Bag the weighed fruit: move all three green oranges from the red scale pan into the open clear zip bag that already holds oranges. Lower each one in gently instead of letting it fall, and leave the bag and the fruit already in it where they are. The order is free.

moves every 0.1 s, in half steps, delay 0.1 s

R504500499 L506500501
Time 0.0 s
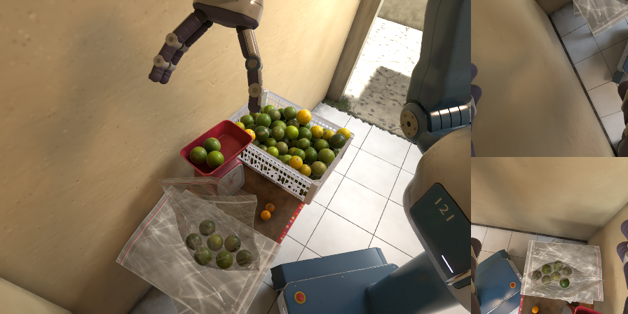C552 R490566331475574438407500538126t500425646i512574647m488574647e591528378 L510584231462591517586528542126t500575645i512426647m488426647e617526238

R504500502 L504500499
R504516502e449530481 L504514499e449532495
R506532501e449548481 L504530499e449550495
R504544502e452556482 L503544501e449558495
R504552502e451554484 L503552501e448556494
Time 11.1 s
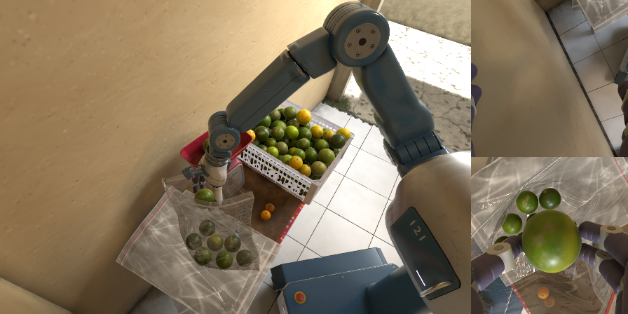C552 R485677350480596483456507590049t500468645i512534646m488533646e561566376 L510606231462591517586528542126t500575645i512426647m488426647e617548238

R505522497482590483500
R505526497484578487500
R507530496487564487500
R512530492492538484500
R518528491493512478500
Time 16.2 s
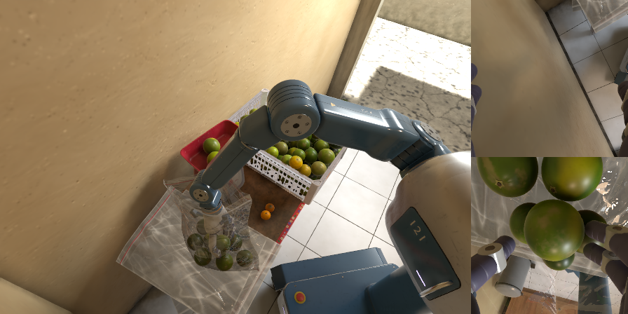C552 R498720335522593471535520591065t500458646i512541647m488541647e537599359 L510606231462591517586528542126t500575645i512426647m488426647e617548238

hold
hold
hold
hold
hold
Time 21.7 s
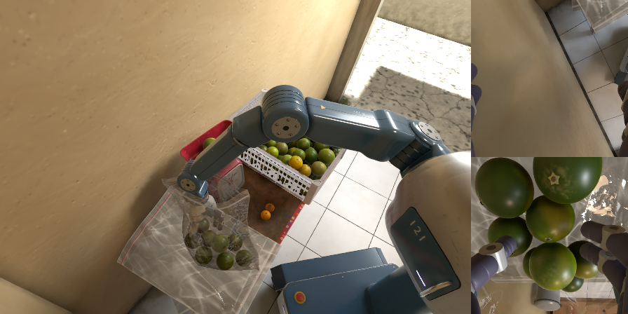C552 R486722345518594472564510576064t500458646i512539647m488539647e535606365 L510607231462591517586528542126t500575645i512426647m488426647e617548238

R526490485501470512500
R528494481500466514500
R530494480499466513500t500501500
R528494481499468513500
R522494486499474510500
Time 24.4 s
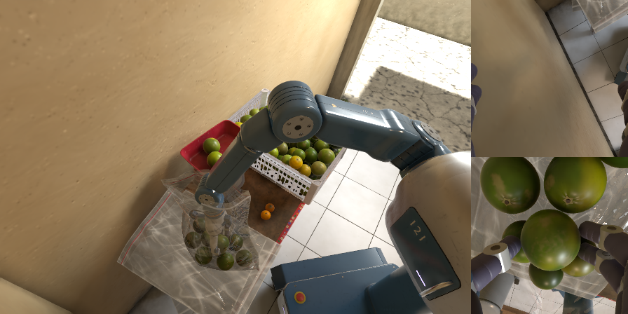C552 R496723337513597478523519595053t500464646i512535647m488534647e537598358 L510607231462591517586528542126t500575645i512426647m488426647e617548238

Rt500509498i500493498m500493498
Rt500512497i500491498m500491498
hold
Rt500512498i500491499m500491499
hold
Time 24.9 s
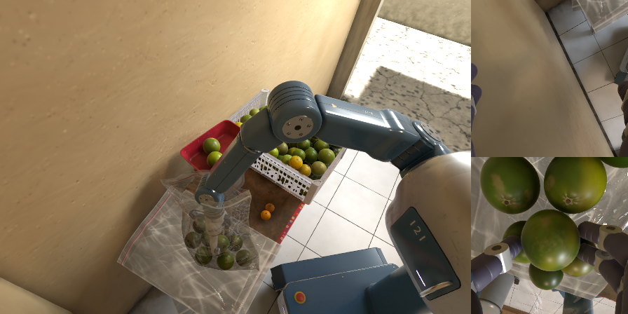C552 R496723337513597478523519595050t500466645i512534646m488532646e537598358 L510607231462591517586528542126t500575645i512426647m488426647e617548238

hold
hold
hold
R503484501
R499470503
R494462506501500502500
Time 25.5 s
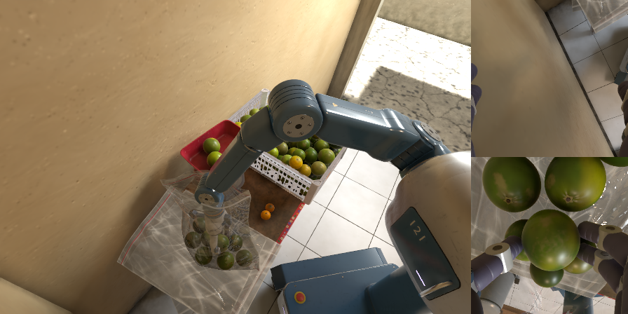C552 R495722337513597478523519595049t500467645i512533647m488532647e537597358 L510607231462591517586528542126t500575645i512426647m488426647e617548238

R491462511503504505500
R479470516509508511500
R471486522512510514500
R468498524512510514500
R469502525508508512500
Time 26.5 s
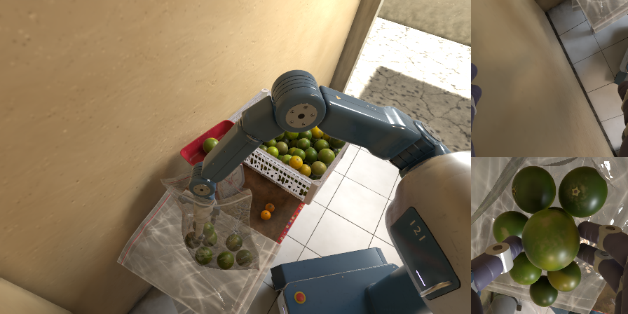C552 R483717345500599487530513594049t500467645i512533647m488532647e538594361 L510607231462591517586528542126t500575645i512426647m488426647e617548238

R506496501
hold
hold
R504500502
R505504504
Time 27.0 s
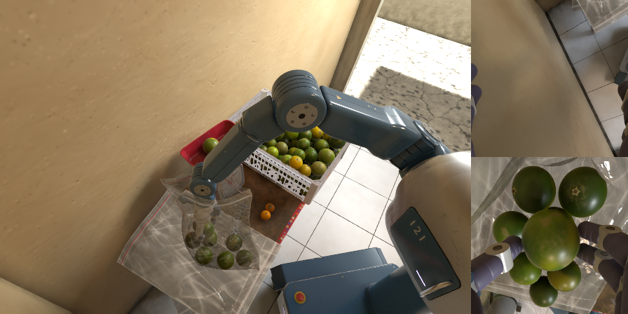C552 R484716345499599487530513595049t500466645i512533647m488532647e539594361 L510607231462591517586528542126t500575645i512426647m488426647e617548238

R510502501
R515498497
R521496491
R526496485
R531496482
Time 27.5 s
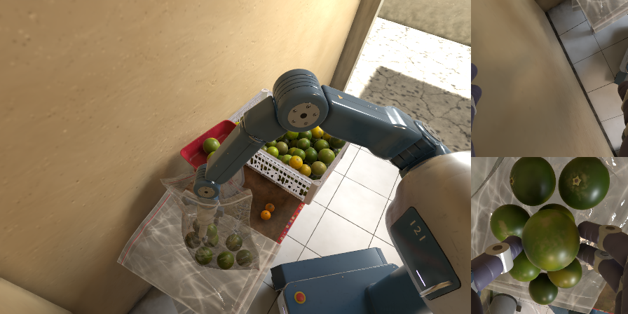C552 R487717344499599487530513594049t500467645i512533647m488532647e539593360 L510607231462591517586528542126t500575645i512426647m488426647e617548238

R534498482
R531500485
R526500485
R521500488
R514498493
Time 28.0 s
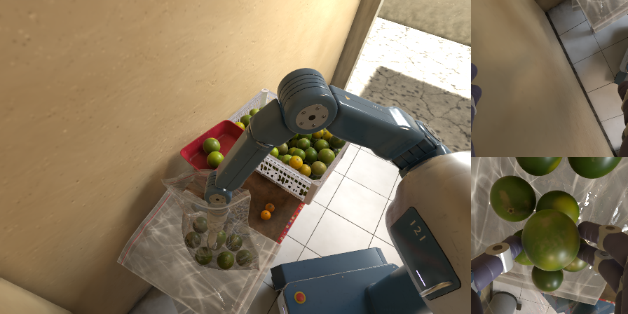C552 R494717339499599487530512595049t500466645i512533647m488532647e541589356 L510607231462591517586528542126t500575645i512426647m488426647e617548238

R509498496
R504494499
R497486507501500502500
R489480517504500502500
R474482529508500504500
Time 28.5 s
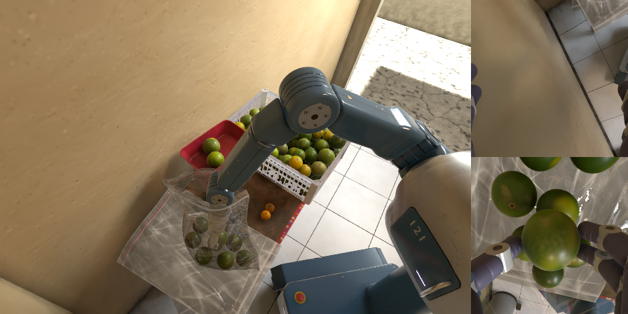C552 R494716339498599488530512595049t500467645i512533647m488532647e542588355 L510607231462591517586528542126t500575645i512426647m488426647e617548238

R462488540513500508500
R457494548517500511500
R456494546517502511500
R458498542516502509500
R465502538512500507500
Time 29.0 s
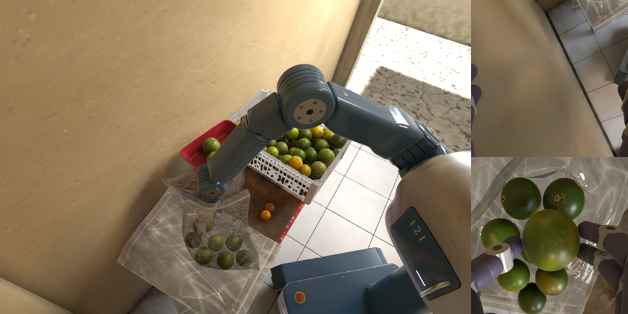C552 R482714350491600500530503595049t500466645i512533647m488532647e541589359 L510607231462591517586528542126t500575645i512426647m488426647e617548238

R473504528
R480504520
R493502512
R501498504
hold
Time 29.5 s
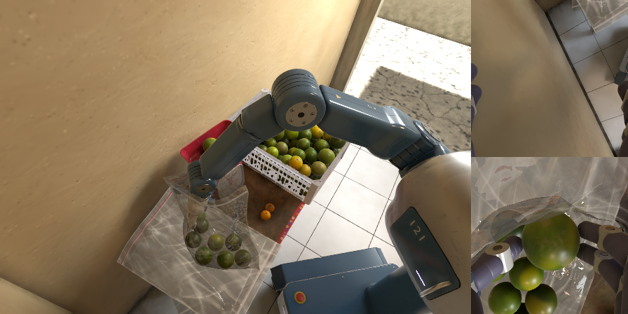C552 R476715356490599503530500596049t500466645i512533647m488532647e539594362 L510607231462591517586528542126t500575645i512426647m488426647e617548238

hold
hold
hold
hold
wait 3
R504502502
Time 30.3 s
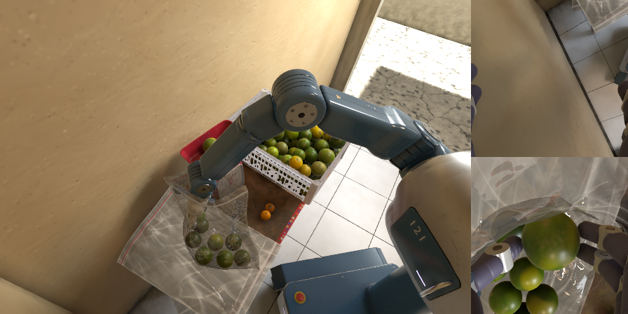C552 R476715356489599503530500596049t500466645i512533647m488532647e539594361 L510607231462591517586528542126t500575645i512426647m488426647e617548238

R504506502
R507504500
R513500498
R522496497
R530496495
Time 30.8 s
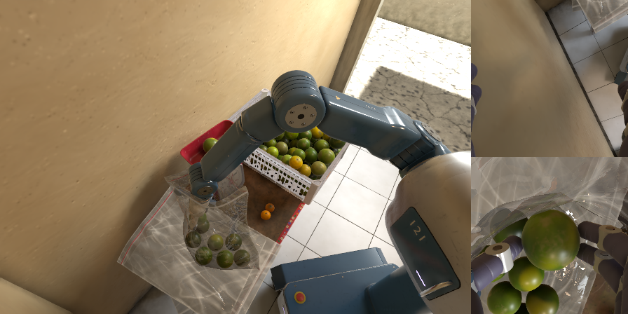C552 R477717355489599503530500596049t500466645i512533647m488532647e538594361 L510607231462591517586528542126t500575645i512426647m488426647e617548238

R533496492
R532498491
R532500491
R529498493
R524498496
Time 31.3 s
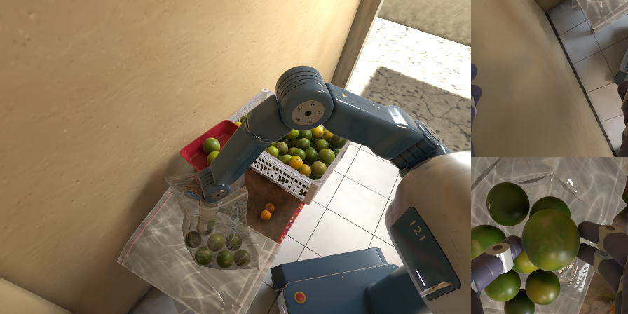C552 R485717352489599503530500596049t500466645i512533647m488532647e540590359 L510607231462591517586528542126t500575645i512426647m488426647e617548238

R516498499
hold
R507494503
R511490502501496497500
R520486501500492493500
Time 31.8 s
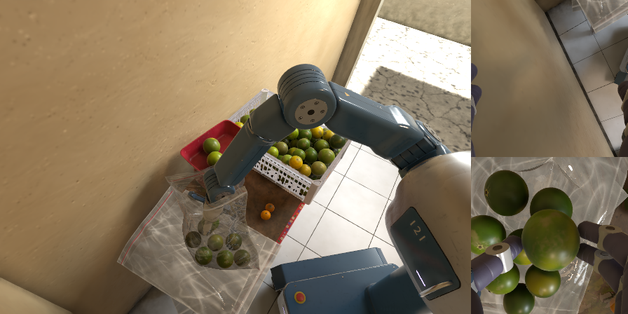C552 R488716351489599503529500596049t500466645i512533647m488532647e541589358 L510607231462591517586528542126t500575645i512426647m488426647e617548238

R524488501498484487500
R527494501497478481500
R530500502497476478500
R530502502499474477500
R527506501498476479500
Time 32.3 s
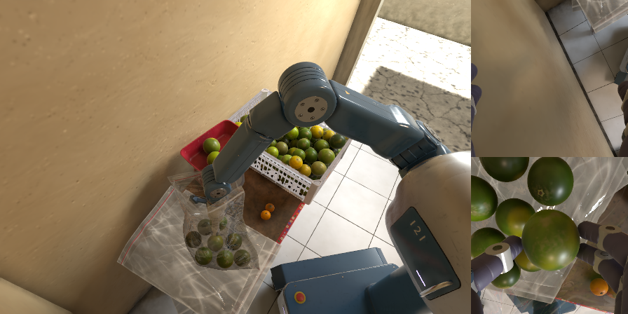C552 R494715351505600501511499599049t500466645i512533647m488532647e541588359 L510607231462591517586528542126t500575645i512426647m488426647e617548238

R523512502497484485500
R516518502499492491500
R509520503
R507512503
hold
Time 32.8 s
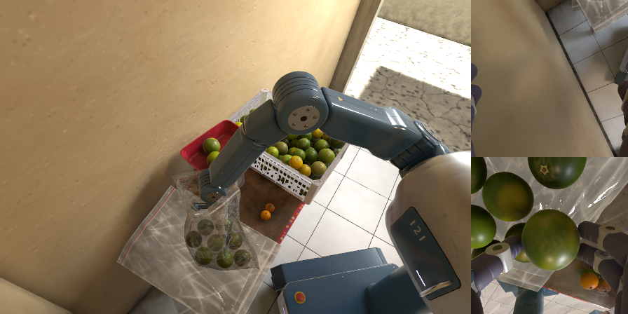C552 R498720351515599501500499600049t500466645i512533647m488532647e539593359 L510607231462591517586528542126t500575645i512426647m488426647e617548238

hold
hold
hold
hold
R501500502502496499500
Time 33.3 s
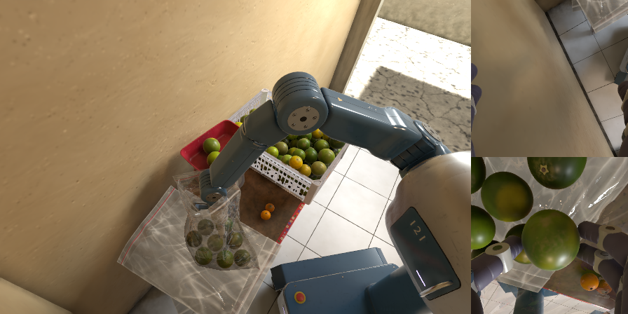C552 R498720351515599501500499600049t500466645i512533647m488532647e539594359 L510607231462591517586528542126t500575645i512426647m488426647e617548238

R499504503503492498500
R501510504507486496500
R499514506510480493500
R498518504509480492500
R499518503507484493500
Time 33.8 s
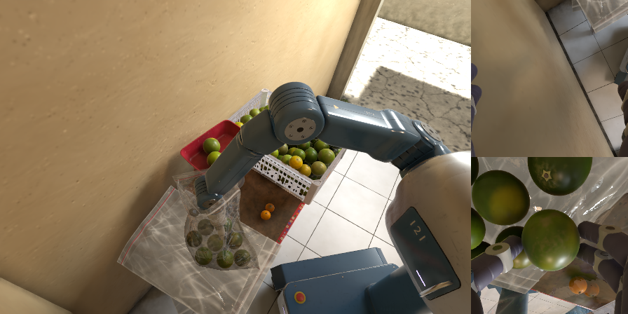C552 R498723352519598508488494599049t500466645i512533647m488532647e537597356 L510607231462591517586528542126t500575645i512426647m488426647e617548238

R501516502505490497500
R503514501503494498500
R504508502
R504500502
hold
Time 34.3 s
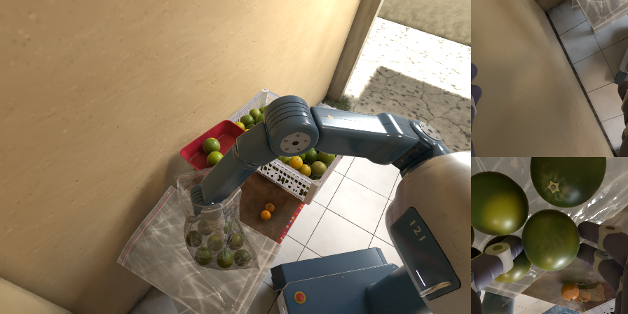C552 R497727352522597513481491598049t500466645i512533647m488532647e536603353 L510607231462591517586528542126t500575645i512426647m488426647e617548238

hold
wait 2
R503504505492496503500t500510498
R504510507486494504500t500508499i500493499m500494499
R504510507484496505500t500506499i500494499m500495499
R503506505489498505500t500505499i500495499m500496499
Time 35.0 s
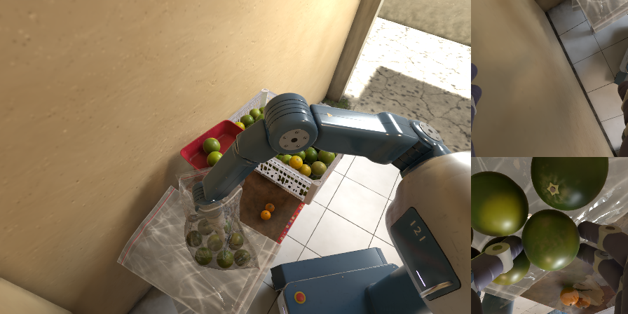C552 R497728352520598508479496598049t500466645i512533647m488532647e535603355 L510607231462591517586528542126t500575645i512426647m488426647e617548238

R504502502492498503500i500496499
R506500501t500505500m500497500
Rt500503500i500498500m500499500
R504498502t500499500i500502500m500503500
Rt500496500i500504500m500505500
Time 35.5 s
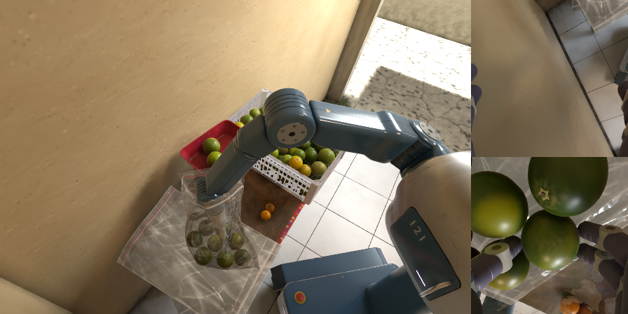C552 R497730353518598502477502597051t500465646i512534646m488533647e535603358 L510607231462591517586528542126t500575645i512426647m488426647e617548238

Ri500504500m500505500
Rt500496500m500505500
Rt500498500m500505500
hold
Rm500504500
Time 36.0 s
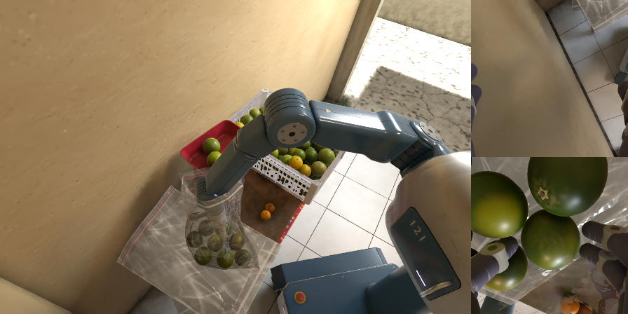C552 R497730353518598502477502597060t500461646i512538647m488537647e535603358 L510607231462591517586528542126t500575645i512426647m488426647e617548238

hold
hold
hold
Rm500501500
hold
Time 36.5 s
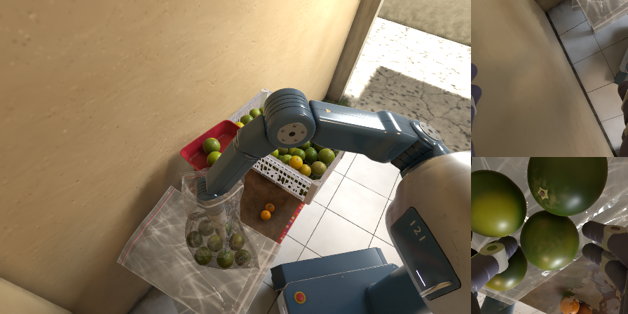C552 R497730353518598502477502597061t500461646i512538647m488539646e535603358 L510607231462591517586528542126t500575645i512426647m488426647e617548238

hold
Rm500500501
Rm500499500
hold
R501494502
R501480502
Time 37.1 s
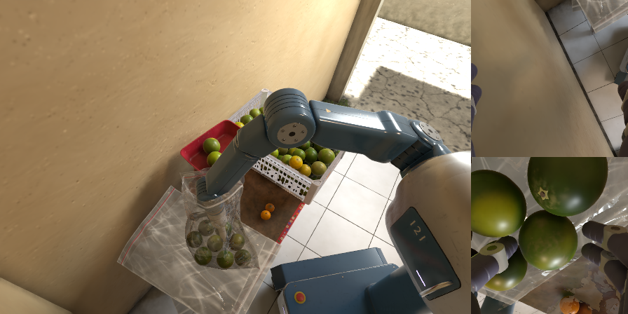C552 R497730353518598502477502597060t500461646i512538647m488538647e535603358 L510607231462591517586528542126t500575645i512426647m488426647e617548238

R498464501
R494444502501506502500
R491430504501514504500
R483418507501524509500
R479414509499532510500
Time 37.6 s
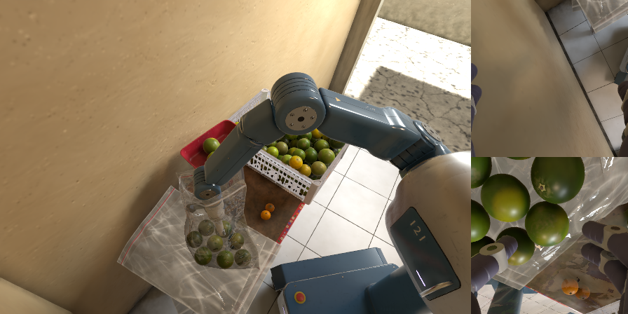C552 R495717353515599501484501599060t500461646i512538647m488538647e538595360 L510607231462591517586528542126t500575645i512426647m488426647e617548238

R479412509498534511500
R481418508496532512500
R482420505492532517500
R485422503489530519500
R487426502487528520500
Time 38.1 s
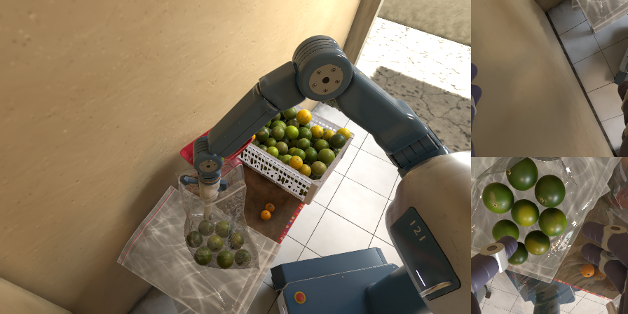C552 R488694354501600493515507599060t500461646i512538647m488538647e547579368 L510607231462591517586528542126t500575645i512426647m488426647e617548238

R489430502486526519500
R491424504486526519500
R493418507489522517500
R497406517493514512500
R500400526498506504500
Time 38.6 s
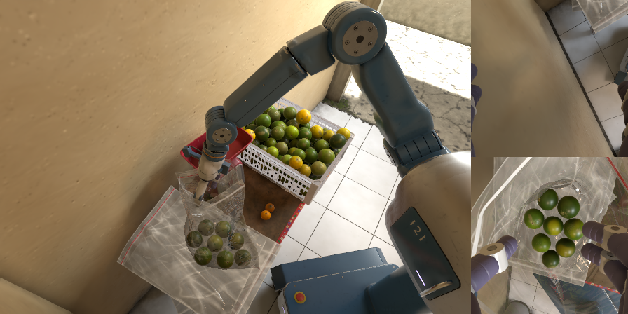C552 R484673354481597483534522592060t500461646i512538647m488538647e561567378 L510607231462591517586528542126t500575645i512426647m488426647e617548238

R504398536500504500500
R508416548504504499500t500494500i500506500m500506500
R511452572511508502500
R517490592517514503500
R521520601519518504500
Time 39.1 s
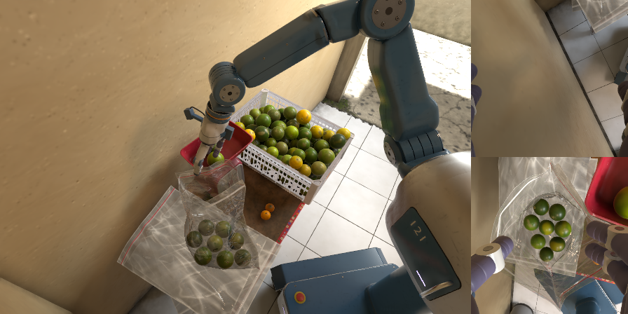C552 R485653367478597488538520590070t500456646i512543647m488543647e574561389 L510607231462591517586528542126t500575645i512426647m488426647e617548238

R524536602519518504500
R525542599519518504500
R526546598521518503500
R526548591521516503500
R524548576518514502500
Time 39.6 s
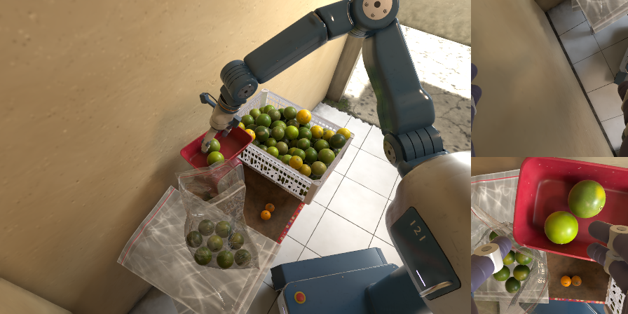C552 R489663393473596508552507585072t500455646i512544647m488544647e579572411 L510607231462591517586528542126t500575645i512426647m488426647e617548238

R520540556516512502500
R519528536510508501500
R515514519
hold
R512500507502502499500 L504498499
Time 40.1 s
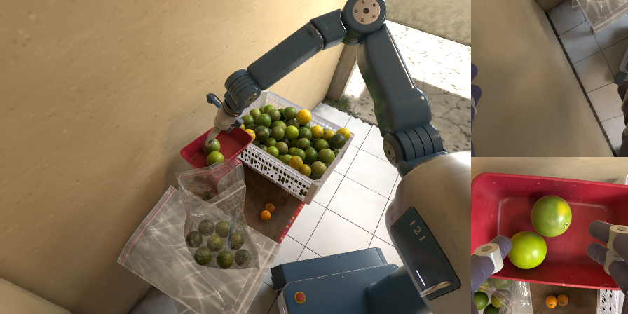C552 R491670403472594519558501582072t500455646i512544647m488544647e580581420 L510607231462591517586528542126t500575645i512426647m488426647e617548238

hold
hold
hold
R507510507
R504524509
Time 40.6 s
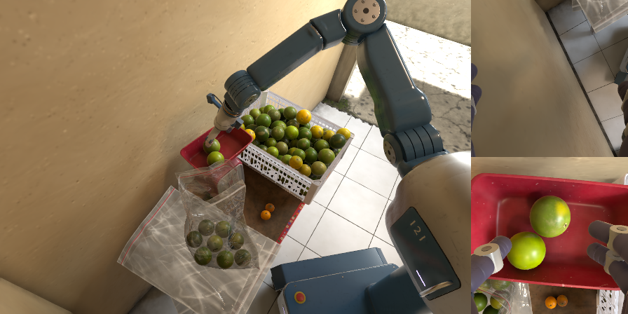C552 R491671404473594519558500581072t500455646i512544647m488544647e580581420 L510607231462591517586528542126t500575645i512426647m488426647e617548238

R499540513
R494552516
R494554516
R496548515
R501538512
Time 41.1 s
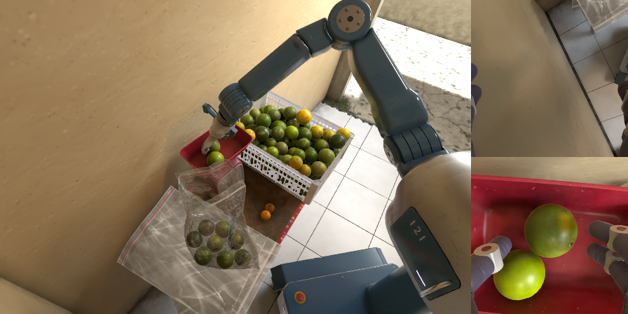C552 R487684406473594519558500581072t500455646i512544647m488544647e573584417 L510607231462591517586528542126t500575645i512426647m488426647e617548238

R502530511t500505500i500495500m500495500
R506516508
R509506506t500505500i500495500m500495500
Rt500505500i500495500m500495500
R511498505t500505500i500495500m500495500
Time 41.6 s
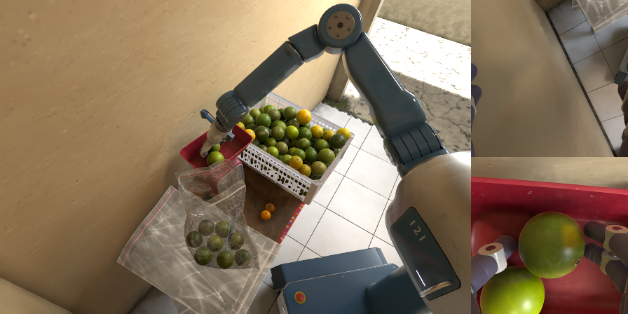C552 R485690407473594519558500581062t500460646i512539647m488539647e568586415 L510607231462591517586528542126t500575645i512426647m488426647e617548238

Rt500505500i500495500m500495500
Rt500505500i500495500m500495500
Rt500501500i500499500m500495500
Rm500499500
R512494504t500506499i500496500m500497500
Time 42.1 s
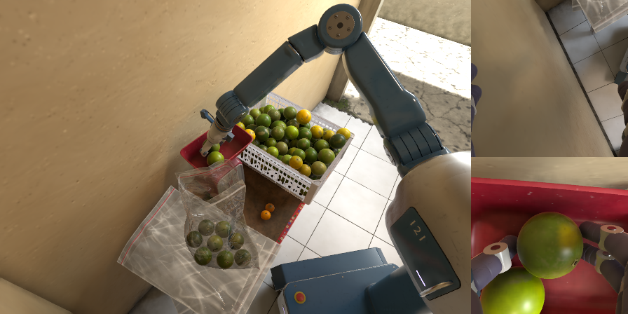C552 R485690407473594519558500581054t500464646i512535647m488534647e568586415 L510607231462591517586528542126t500575645i512426647m488426647e617548238

R514480503t500511498i500493499m500495499
R514462500t500513497i500491498m500492498
R518440491499498498500i500491498
R521420477501494497500i500490498m500490498
R519414456498490494500t500511498
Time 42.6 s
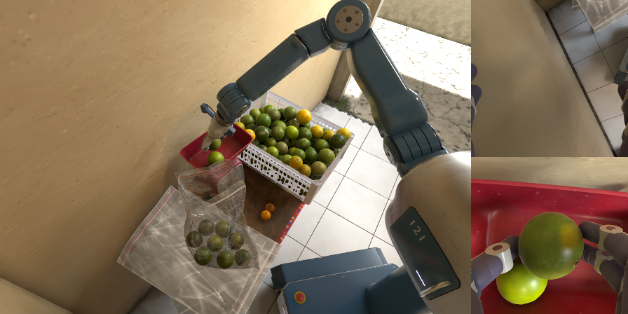C552 R486680405473594519557500582050t500466645i512534646m488533646e572583416 L510607231462591517586528542126t500575645i512426647m488426647e617548238

R515416440497486492500m500491499
R510422428496482493500
R509426422494480492500
R510436417494480492500
R511448409494480492500
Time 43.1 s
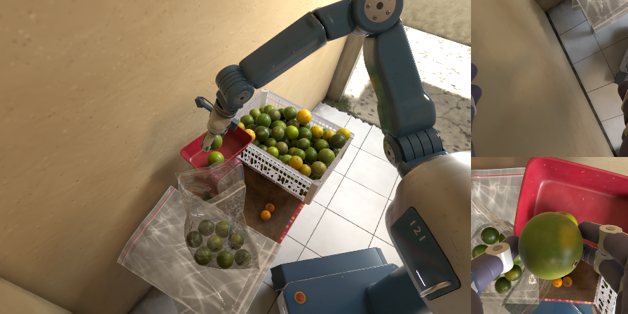C552 R488659386477596513544499590049t500466645i512533646m488533646e576567402 L510607231462591517586528542126t500575645i512426647m488426647e616548238

R511462401493480490500
R508474396493478490500
R508488399494478492500
R509496408493480493500
R507498428494486494500
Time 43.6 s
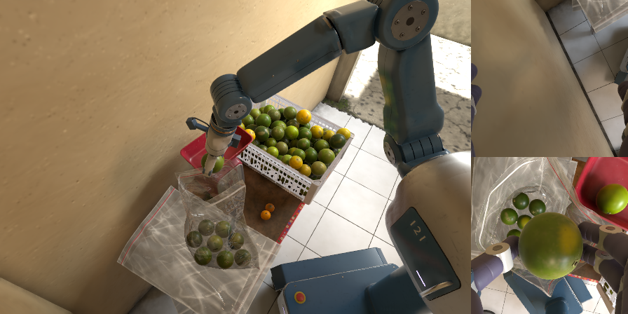C552 R489652359483598505526499597049t500466645i512533646m488533646e575556375 L510607231462591517586528542126t500575645i512426647m488426647e617548238

R507500452495490496500
R505500478
hold
hold
hold
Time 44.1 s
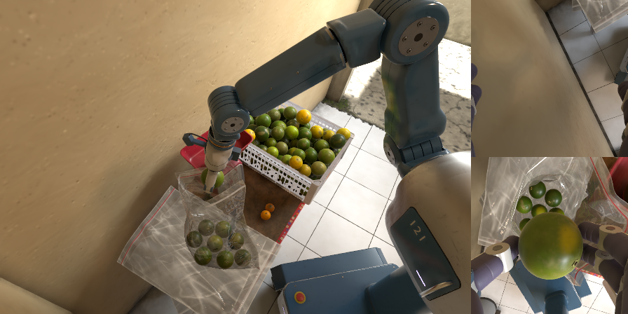C552 R490652350486599502520501598049t500466645i512533646m488533646e574555364 L510607231462591517586528542126t500575645i512426647m488426647e617548238

R503500508500506500500
R503504515499512498500
R500512526499520498500
R497520535499528498500
R496536534499530498500
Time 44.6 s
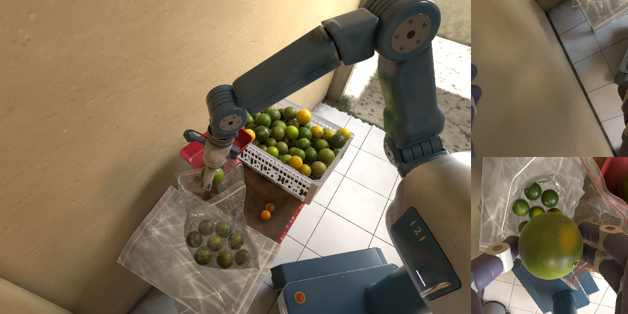C552 R489654354487599502531502595049t500466645i512533646m488533646e573556367 L510607231462591517586528542126t500575645i512426647m488426647e617548238

R495552529497526499500
R498568518498518501500
R498578508498512504500
R497580502498508504500
R496580501497506507500
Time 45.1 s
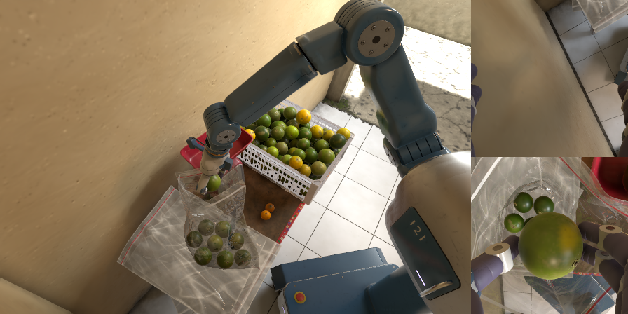C552 R487672359487599502548505588049t500466645i512533646m488533646e564563372 L510607231462591517586528542126t500575645i512426647m488426647e617548238

R492582498497504507500
R487578499497502507500
R486576497497500509500
R485576496497500509500
R483572492498498511500
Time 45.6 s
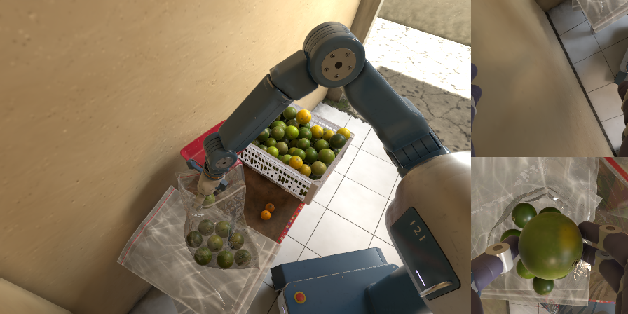C552 R483694357481598499549510587049t500466645i512533646m488533646e552574371 L510607231462591517586528542126t500575645i512426647m488426647e617548238

R480568492499494510500
R478564488499490510500
R475558488501488512500
R478552488502488511500
R484546491503490508500
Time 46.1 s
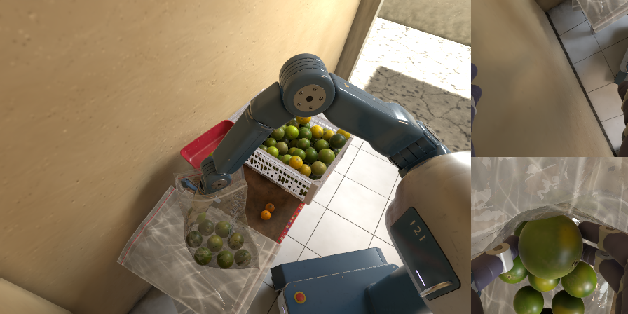C552 R475713354473596496541515590049t500466645i512533646m488533646e542587365 L510607231462591517586528542126t500575645i512426647m488426647e617548238

R492536496502494506500
R500526500
R505512504
hold
hold
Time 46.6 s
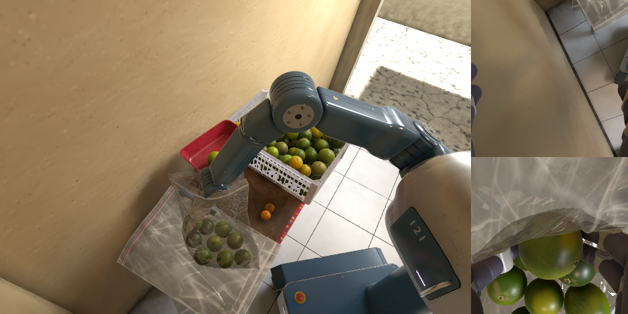C552 R473721352470595496537516592049t500466645i512533646m488533646e538596362 L510607231462591517586528542126t500575645i512426647m488426647e617548238

hold
hold
hold
R504500502t500509498i500493499m500493499
R502502503t500507499i500494499m500495499
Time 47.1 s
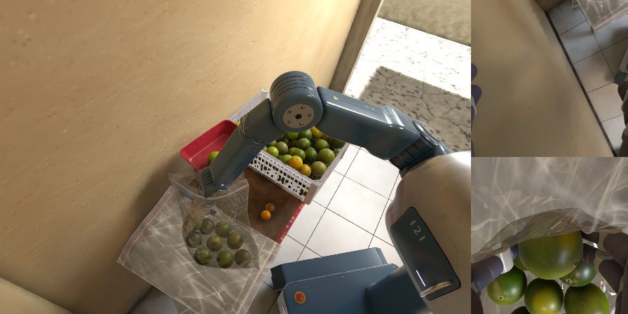C552 R473721352470595496537516592049t500466645i512533646m488533646e538596362 L510607231462591517586528542126t500575645i512426647m488426647e617548238

R502504503t500506499i500495499m500496499
R503504505t500505500i500496500
R505504504t500504500m500497500
R505502504i500497500
hold
